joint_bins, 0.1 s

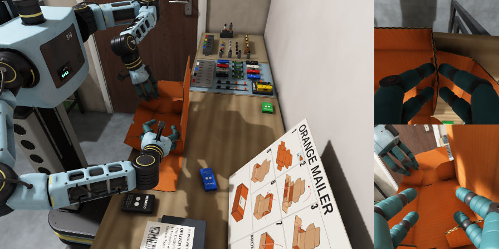R joints 46 61 -62 95 147 -60 13, 450 -120 99, -4 96 -26, 97 -2 -25, 49, tips 18 -33 131, 19 33 131, -19 32 131, -19 -33 131. L joints 93 39 -98 138 67 -89 12, 362 89 82, 35 2 -94, -5 100 0, 4, tips 18 10 131, 19 -10 131, -19 -11 131, -19 11 131. Torso joints 644. Base. Camera 613 -686 634, -11 74 -66, 99 14 0

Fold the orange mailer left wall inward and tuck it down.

128 128 128 128 128 128 128 113 128 128 128 128 128 128 128 128 128 128 128 128 128 128 128 127 129 128 127 0 128 127 128 128 129 128 128 129 128 128 127 128 128 128 128 128
